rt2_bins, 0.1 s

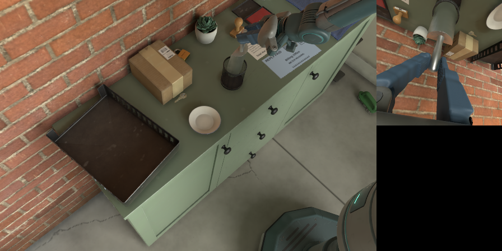R 708 -32 252, 71 14 -69, -19 98 0, 21. Camera 296 549 1022, 34 -30 -89, -66 -75 1

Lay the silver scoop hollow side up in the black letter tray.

0 126 127 128 128 125 128 255
